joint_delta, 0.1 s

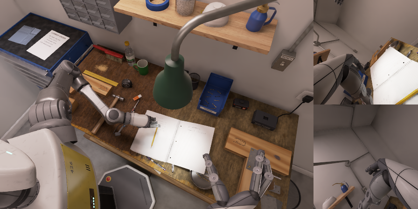R joints 42 45 -1 138 -141 64 -77, 541 -84 616, 42 90 -14, 87 -36 33, 104, tips 9 -10 133, 25 112 135, 7 113 135, -11 113 131. L joints -5 68 -57 130 -54 -40 84, 415 242 146, 56 -1 -83, -72 50 -49, 31, tips 14 -18 123, 16 -84 125, 7 -47 80, -11 -43 71. Torso joints 923. Camera 359 -116 1055, 11 47 -88, 95 -32 -5

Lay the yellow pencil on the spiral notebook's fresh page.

R500500500499499500500500 L488496512497469502511501t500500500i500500500m500500500r500500500
